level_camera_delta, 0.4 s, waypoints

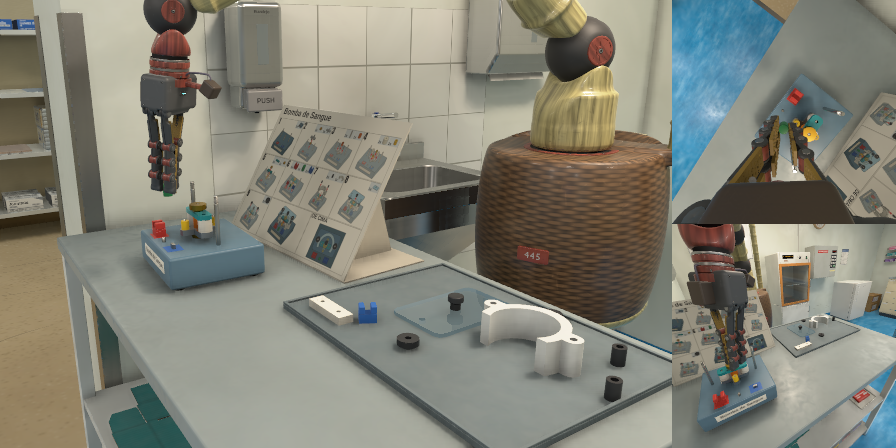R -290 227 1064, -10 99 5, 35 -1 94, 14. Camera 401, 0 28 96, 100 0 0

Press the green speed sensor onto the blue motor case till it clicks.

R484554505500499502493
